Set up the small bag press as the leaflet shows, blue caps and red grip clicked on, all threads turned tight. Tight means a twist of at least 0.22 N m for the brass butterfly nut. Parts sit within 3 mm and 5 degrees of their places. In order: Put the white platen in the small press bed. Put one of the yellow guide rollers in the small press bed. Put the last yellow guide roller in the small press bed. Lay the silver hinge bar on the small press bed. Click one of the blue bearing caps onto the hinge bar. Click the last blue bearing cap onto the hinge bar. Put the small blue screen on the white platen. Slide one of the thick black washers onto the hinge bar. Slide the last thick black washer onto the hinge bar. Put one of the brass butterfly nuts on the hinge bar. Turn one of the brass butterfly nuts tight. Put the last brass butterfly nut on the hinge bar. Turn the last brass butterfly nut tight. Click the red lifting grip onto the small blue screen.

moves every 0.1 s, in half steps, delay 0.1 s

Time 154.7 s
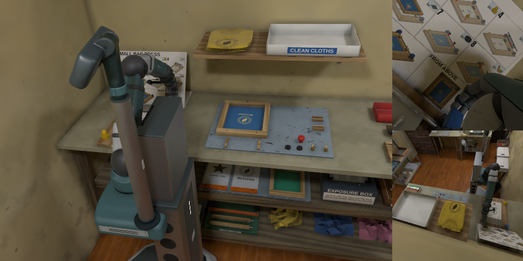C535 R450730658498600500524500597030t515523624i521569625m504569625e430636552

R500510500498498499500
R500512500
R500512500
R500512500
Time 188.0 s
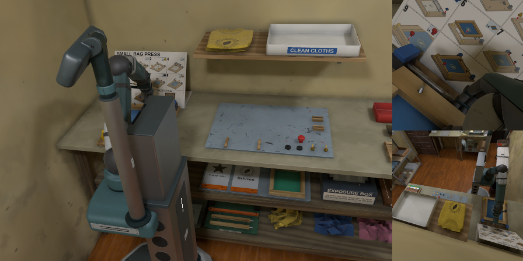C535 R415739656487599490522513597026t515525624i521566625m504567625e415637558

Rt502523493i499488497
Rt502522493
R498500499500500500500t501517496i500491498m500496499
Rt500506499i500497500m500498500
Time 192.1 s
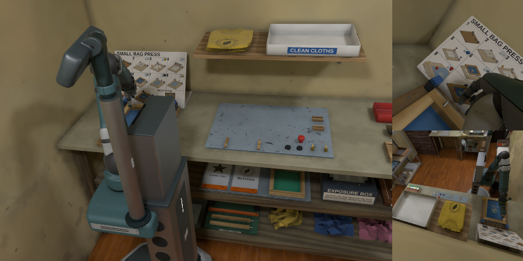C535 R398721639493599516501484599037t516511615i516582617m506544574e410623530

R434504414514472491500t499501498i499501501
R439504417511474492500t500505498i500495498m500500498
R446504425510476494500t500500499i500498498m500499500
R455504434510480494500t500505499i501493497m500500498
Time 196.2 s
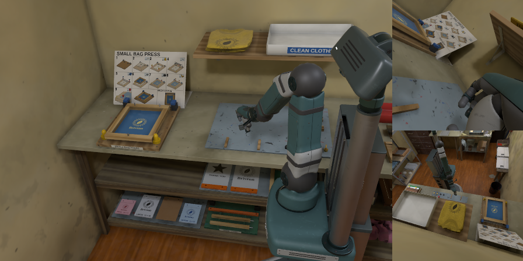C535 R536722573496595531466470589020t517523606i517571608m506544574e570619472

B440500500
B444500500
B448500500
B452500500
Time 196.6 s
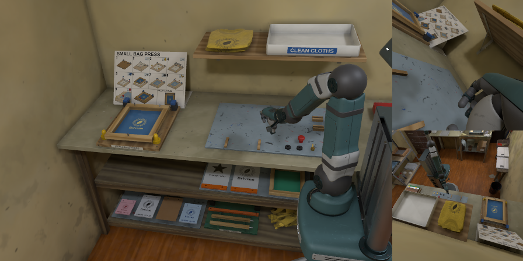C535 R561722567496595531466469589020t517523606i517571608m506544574e595619466

B456500500
B461500500
B467500500
B472500500
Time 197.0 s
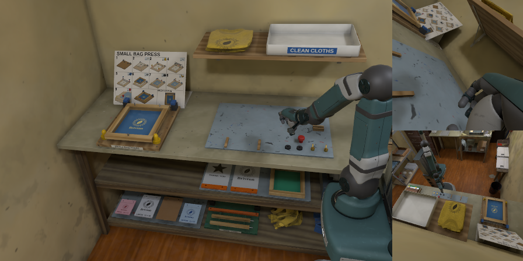C535 R579722563496595531466469589020t517523606i517571608m506544574e613619462

B478500500
B483500500
B488500500
hold
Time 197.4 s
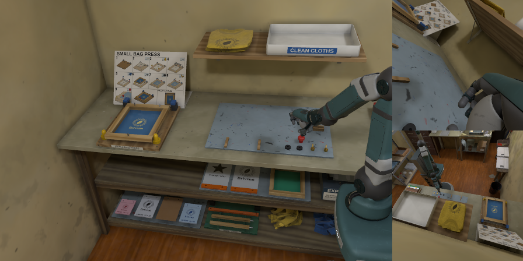C535 R589722561496595531466469589020t517523606i517571608m506544574e623619460

hold
hold
hold
hold
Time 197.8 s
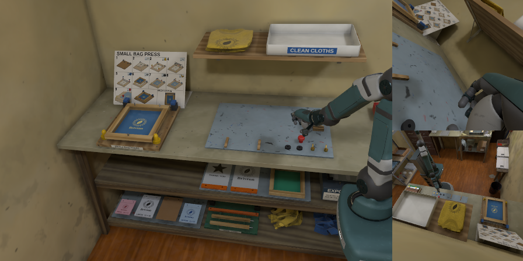C535 R590722560496595531466470589020t517523606i517571608m506544574e624619460

hold
R500502500498500499500
R504516500492500498500
R506532501485500494500
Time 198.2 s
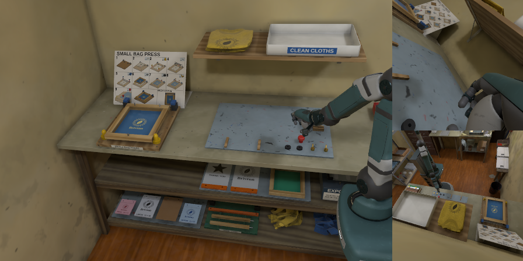C535 R590723560496595530466471589020t517523606i517571608m506544574e624619460

R508546502478500491500
R510550503473502491500
R511548501473502491500
R510542503477500493500
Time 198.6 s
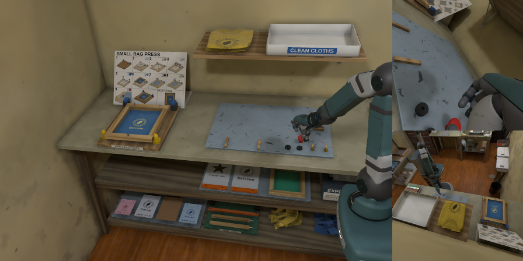C535 R592733560502599514466488593020t517523606i517571608m506544574e622620467

R508532502483500494500
R506524501488500496500
R503512499
R500504500498500499500
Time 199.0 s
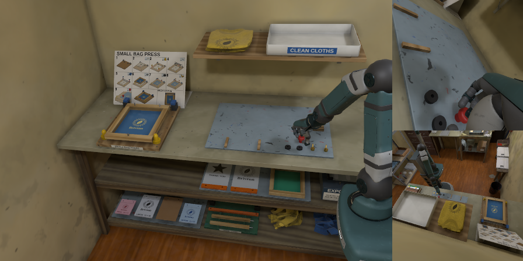C535 R594739560506600503465500594020t517523606i517571608m506544574e620621475

R500500500
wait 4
R501500503
hold
hold
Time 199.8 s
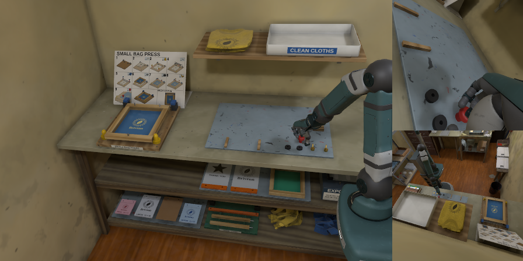C535 R594739560506600502465500594020t517523606i517571608m506544574e620622475

hold
R501516498
R502534496
R501546498
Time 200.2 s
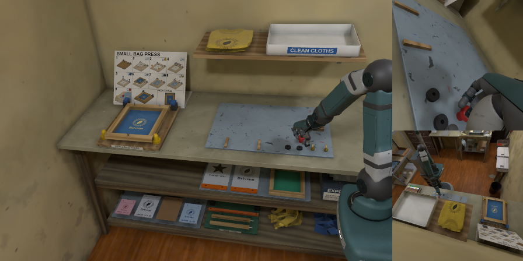C535 R594741560506600502465500594020t517523606i517571608m506544574e620622476

R498544499
R498536499
R501526498
R501514498
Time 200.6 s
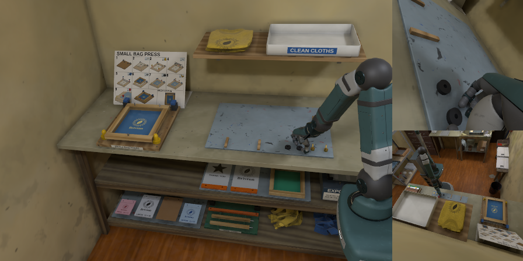C535 R594750560506600502465500594020t517523606i517571608m506544574e618624484

hold
hold
Rt500505500i500496501
hold
hold
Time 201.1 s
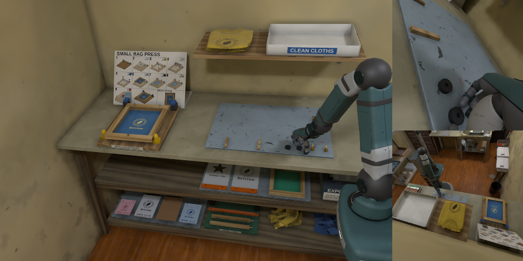C535 R594750560506600503465499594017t517524606i517570607m506544574e617625485

Rt501502500i501495500
Rt501501500
Rt500497500
Ri500496501
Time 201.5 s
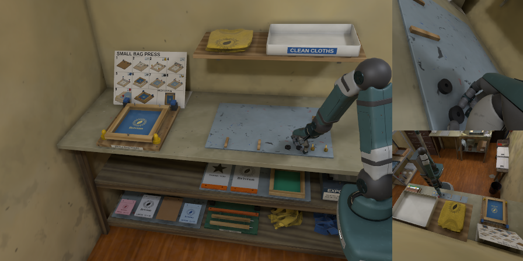C535 R594750560506600503465499594012t517528606i518567607m506544574e617625485

Ri500496501
Ri500496501
Ri501495500
hold
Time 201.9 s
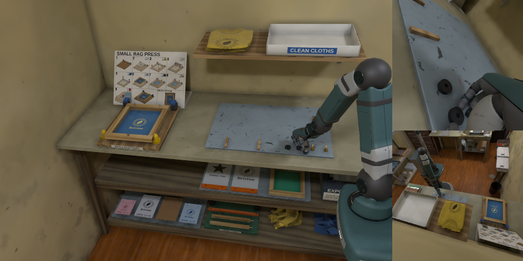C535 R594750560506600503465499594015t517525606i518565607m506544574e617625485

Rt500499500i500498500
Rt500502500
Rt500505499i500497499m500500497
R502494496500500500500
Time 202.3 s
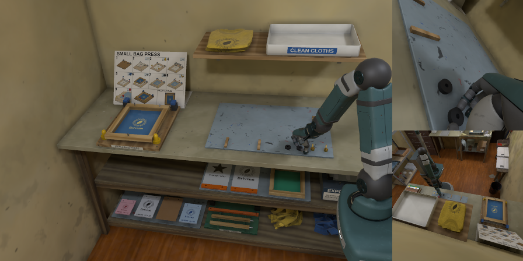C535 R594750560506600503465499594013t517525606i518564607m506544574e617625485

R501476498504500502500i501496499m500500497
R500452500512500504500t501503499i501496499m500500497
R499434502520500506500i501495499m500500497
R488430519523498507500m500500497
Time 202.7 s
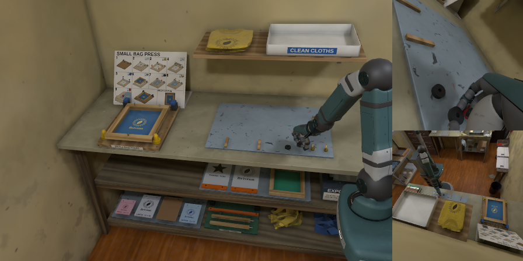C535 R594744560504600508466494594010t517528606i518563607m506544570e619623480

R470438550521496507500m500500497
R457450575517496506500
R450460584513496505500m500500497
R449462586512496504500
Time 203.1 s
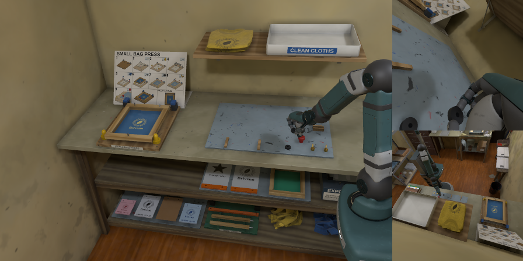C535 R587731571500597522464479591010t518528607i518563608m506544566e619622476

R446466587510496503500m500500497
R443470588509496505500
R442478587511496506500
R438486585512494504500t499502499m500501499
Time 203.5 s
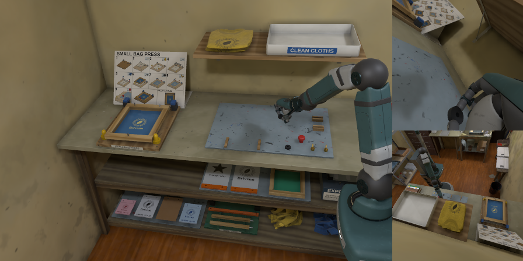C535 R576724590496596528462472588010t518528607i518563608m506544563e615625485

R436496584512494504500
R436500580511496506500
R442502573511496506500
R448500565509496505500
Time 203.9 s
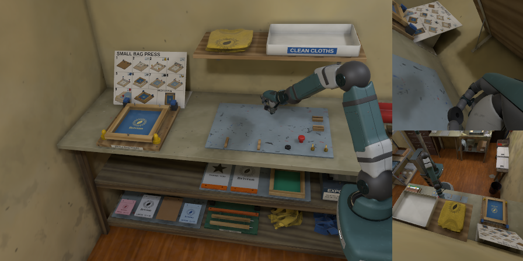C535 R563723608492593535460465585011t517528607i518563608m506545563e609632498

R455500556507496504500
R464502544507498504500
R474502534505498503500
R483500520
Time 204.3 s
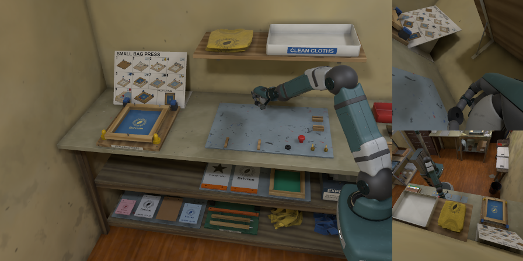C535 R555723619489592539459461582011t517528607i518563608m506545563e604639507

hold
R497500501502500501500
hold
hold
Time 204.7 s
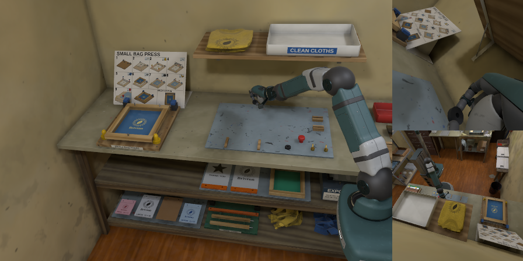C535 R553723621489591540459459582011t517528607i518563608m506545563e603641509

B502500500
B508500500
B516500500
B525500500
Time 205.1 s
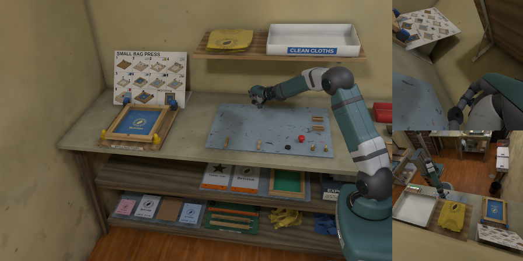C535 R551723621489591540459459581011t517528607i518563608m506545563e602641509

B534500500
B542500500
B549500501
B556500501
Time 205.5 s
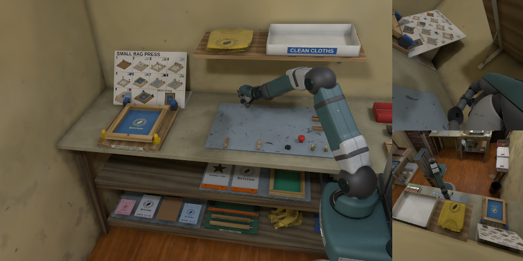C535 R536723625489591540459459581011t517528607i518563608m506545563e589641512

B561500501
B566500500
B569500500
B571500500
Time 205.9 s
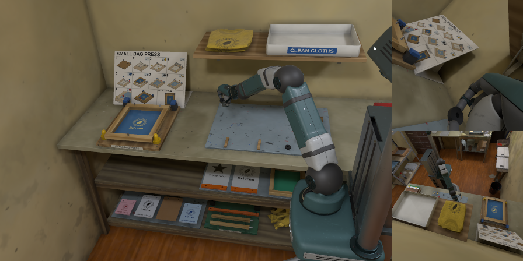C535 R511723630489591540459459581011t517528607i518563608m506545563e565641517

B573500501
B573500501
B573500501
B571500500
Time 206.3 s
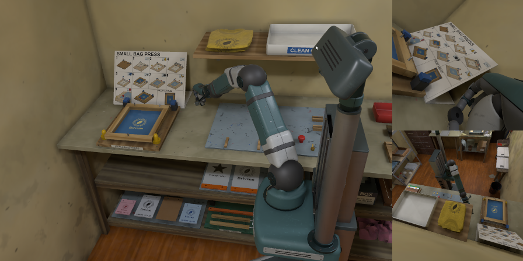C535 R480723637489591540458459581011t517528607i518563608m506545563e535641524

B567500500
B563500500
B557500501
B552500501
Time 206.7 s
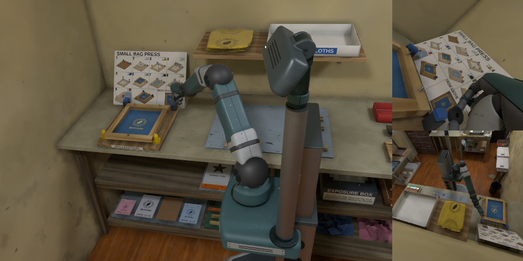C535 R453723643489591540458459581011t517528607i518563608m506545563e507641530

B545500500
B538500500
B530500500
B521500500
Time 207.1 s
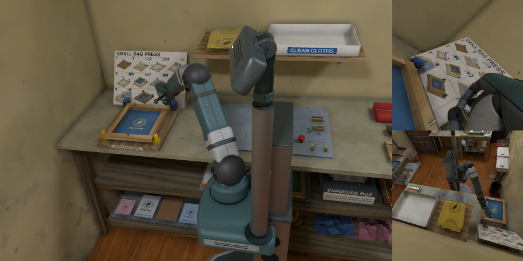C535 R435723647489591540458459581011t517528607i518563608m506545563e488641535

B512500500
hold
hold
hold
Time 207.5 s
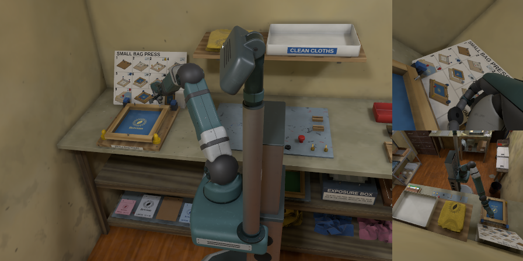C535 R431723648489591540458459581011t517528607i518563608m506545563e482641536

hold
hold
R500504504491500495500
R502508510482500491500
R502512517475500487500
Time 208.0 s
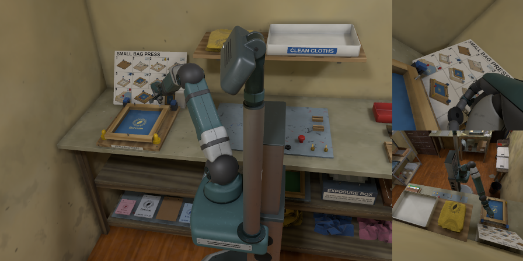C535 R431724648490592538458462582011t517528607i518563608m506545563e482641536

R502514517472500485500
R502512517470498484500
R503514515472498485500
R503520513477500488500
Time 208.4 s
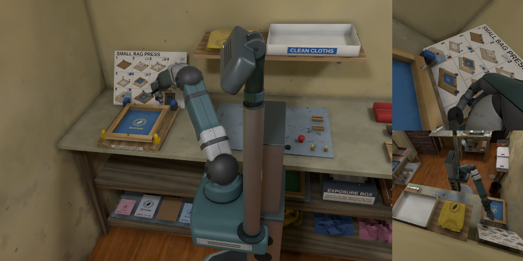C535 R432726651499598519455483587011t517528607i518563608m506545563e480647542

R502528510482500491500
R501530507489500494500
R501528503495500497500
R502516501
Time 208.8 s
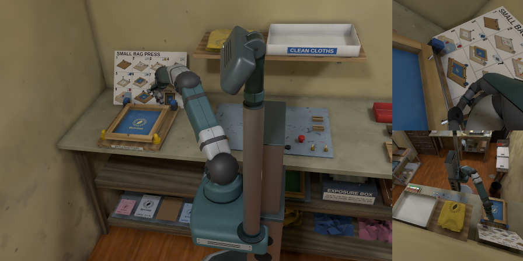C535 R433732652506600505453498588011t517528607i518563608m506545563e478654547

hold
R500500500500500500500
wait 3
R500500500
R500506500
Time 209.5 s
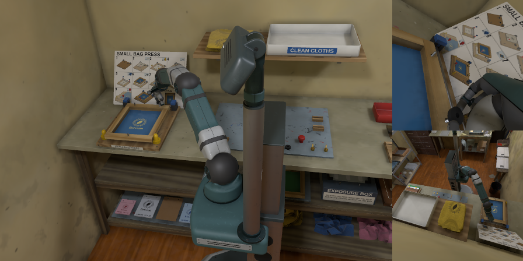C535 R433734653506600504453499589011t517528607i518563608m506545563e478656548

R500510500
R501512498
R501512498
R500512500
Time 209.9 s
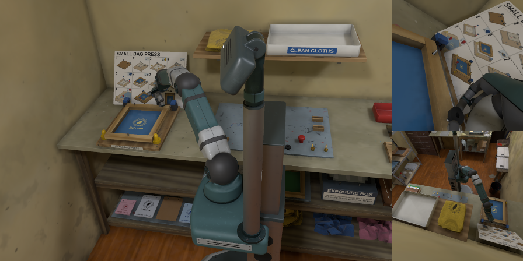C535 R433736652506600504453499589011t517528607i518563608m506545563e478656548

R500512500
R500512500
hold
R500504500
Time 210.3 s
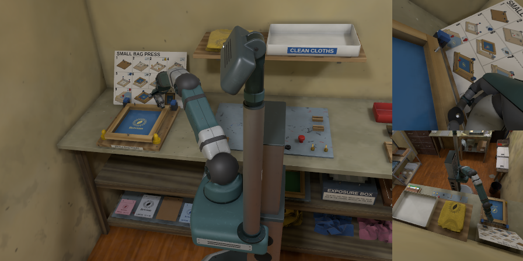C535 R433738652506600504454499589011t517528607i518563608m506545563e478657549

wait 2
Rt500501499i500497499
Rt500501500i500499500
Rt500498500i500502500
Rt500495501i500504500
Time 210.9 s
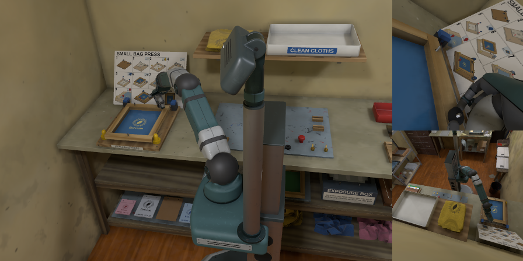C535 R433739652506600504453499589011t517528607i518564608m506545563e478657549

Rt499492501i499508499m500499503
Rt499494499m500499507
Rt500498499m500499509
Ri500501500
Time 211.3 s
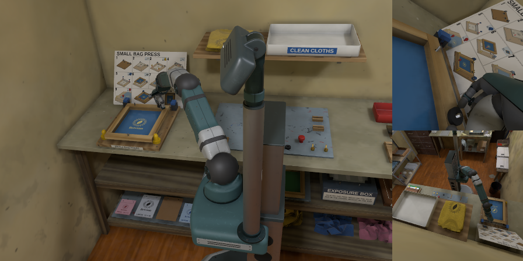C535 R433739652506600504453499589021t516521608i517571608m506544565e478657549

R500488500502502501500m500500505
R501468498504502502500
R506448489507500504500
R511436474514500507500m500500501
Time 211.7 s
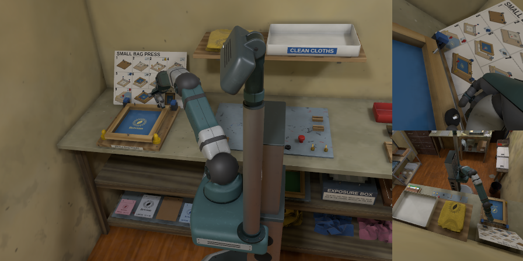C535 R433736652505600505454498589021t517522607i517572608m506543573e478655548

R522442448518502509500
R532464420513504509500
R540482401508504506500
R542490398506504505500
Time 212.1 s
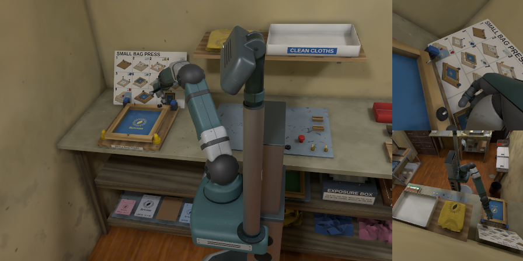C535 R437725643500599516456486589021t517522607i517572608m506543574e483641536

R543492396506504505500
R543494396505504507500
R543494396503504506500
R542498398503504506500
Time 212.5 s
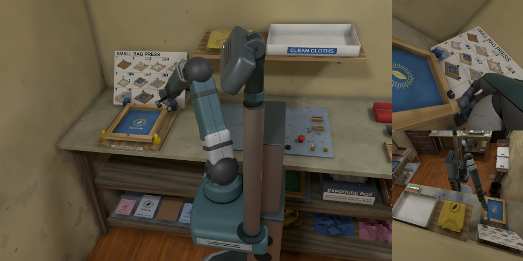C535 R445723621495598522459478589021t517522607i517572608m506543574e490628518

R543500399503504506500
R542502402504504505500
R539500408504502505500
R533502418504502505500
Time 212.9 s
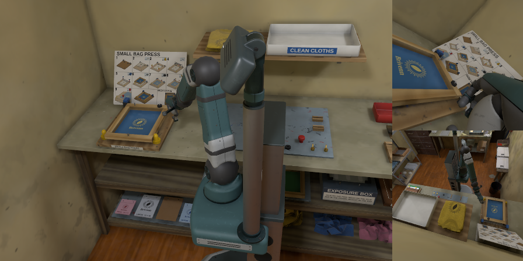C535 R454722600491596526463473589021t517522607i517572608m506543574e498621501

R529502432503502504500
R524502445501502503500
R515500463501502503500
R506500483
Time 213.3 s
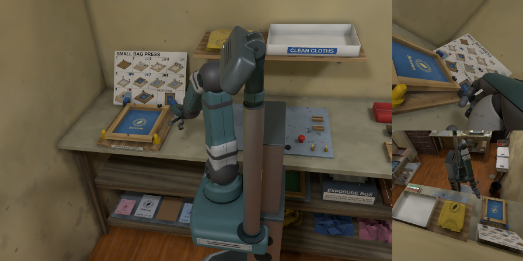C535 R460722585489595529465469588021t517522607i517572608m506543574e503619488

hold
hold
hold
B498500500
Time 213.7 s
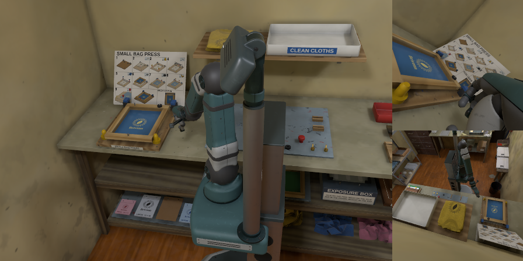C535 R461722583488595529466468588021t517522607i517572608m506543574e504619485

B492500500
B484500500
B475500499
B466500499
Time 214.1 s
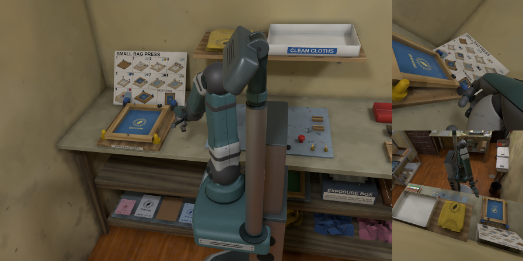C535 R464723582488595529466469588021t517522607i517572608m506543574e507619485

B458500499
B451500499
B445500499
B440500498
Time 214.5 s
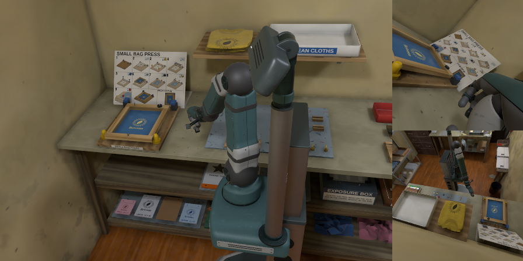C535 R481722579488595529466469589021t517522607i517572608m506543574e523619481

B435500498
B431500498
B429500498
B428500498
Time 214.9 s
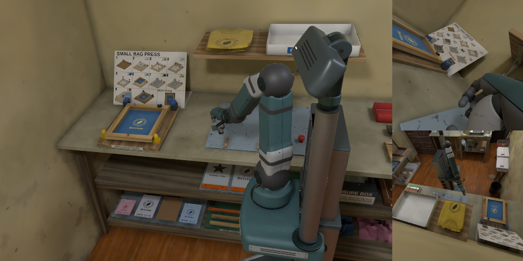C535 R507722573488595529466469589021t517522607i517572608m506543574e549619475

B427500498
B427500498
B429500498
B432500499
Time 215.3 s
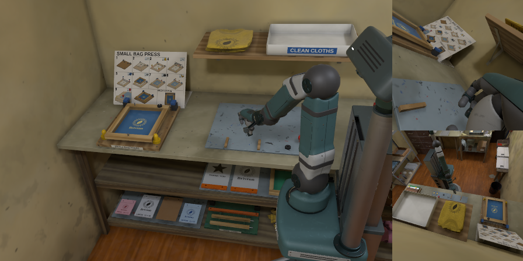C535 R538722566489595529467468589021t517522607i517572608m506543574e579619468

B437500499
B441500499
B447500498
B454500499
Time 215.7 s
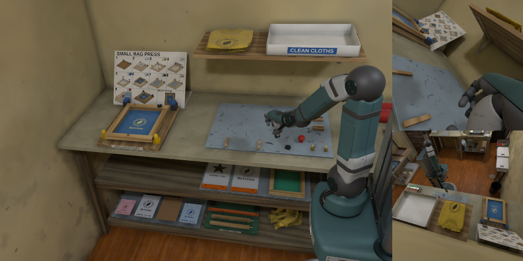C535 R564722560489595529467468589021t517522607i517572608m506543574e605619462

B461500499
B469500499
R500500500 B477500499
B486500500
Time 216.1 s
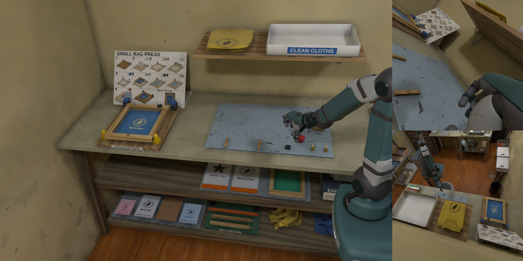C535 R582722556489595529467468589021t517522607i517572608m506543574e622619458

hold
hold
hold
hold
